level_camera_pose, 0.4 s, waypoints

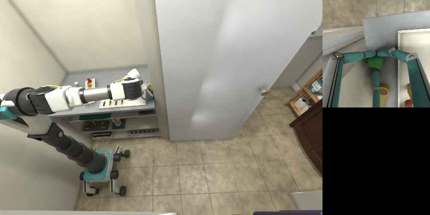R -186 977 808, 26 96 -2, -79 23 56, 33, tips 0 -8 200, 7 5 200, -44 26 200. Base. Camera 998, -8 81 59, 100 9 0
R454744452526596498421523556033t500500500i500500500m500500500 B500500500

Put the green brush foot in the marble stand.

R454744452526596498421523557024m511493500
